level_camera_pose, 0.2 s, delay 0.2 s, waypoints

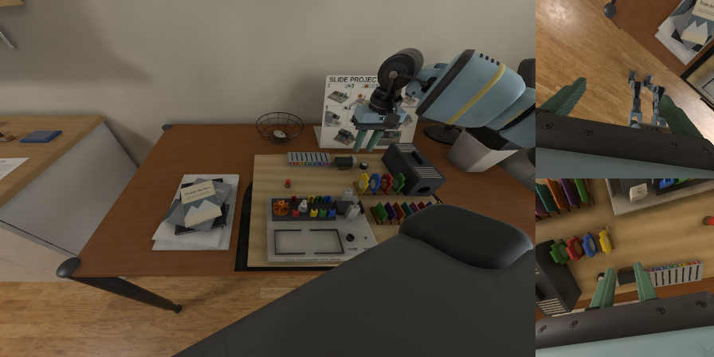R 289 332 437, 1 100 0, -100 1 0, 28. L -396 119 60, 0 100 0, 91 0 41, 110. Base. Head -24 47. Camera 520, 0 73 68, 100 0 0
R572583359501600500400501500028 L401530265500600500591500541110 B500500500 E500500

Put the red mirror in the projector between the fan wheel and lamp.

R578583364501600500400501500028 B500501500
